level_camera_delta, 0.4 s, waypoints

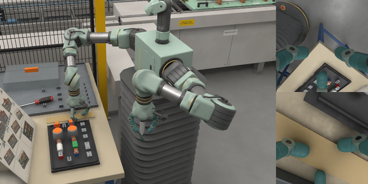R -301 1161 1489, 5 100 1, -97 5 -25, 48, tips 0 -28 133, 31 14 136, -31 14 136. L 40 869 1021, 0 100 0, -8 0 -100, 44, tips 0 30 146, 26 -15 146, -26 -15 147. Base. Camera 2027, 1 56 83, 100 -3 0

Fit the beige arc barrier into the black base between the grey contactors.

R500462499500500500486t500500500i490498497m510498497 L500500500500500500501t500500500i501500500m499499500 B500500500
